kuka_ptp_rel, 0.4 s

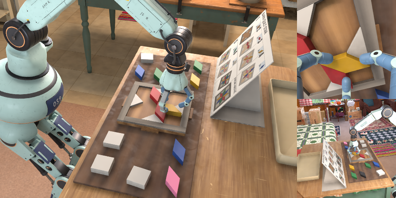R joints 8 32 83 0 55 42, 540 -82 46, -1 -2 -100, 64 -76 1, 53, tips 0 -35 135, 29 17 136, -31 17 136. Torso joints 226. Base. Camera 639 -948 750, -16 77 -62, 97 23 4

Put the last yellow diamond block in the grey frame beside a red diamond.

PTP_REL {A1 -6.66, A2 1.12, A3 -5.09, A4 -0.78, A5 3.99, A6 19.54}
GRIP(53.3)
SET_middle({middle_x 0.9, middle_y 0.0, middle_z -1.0})
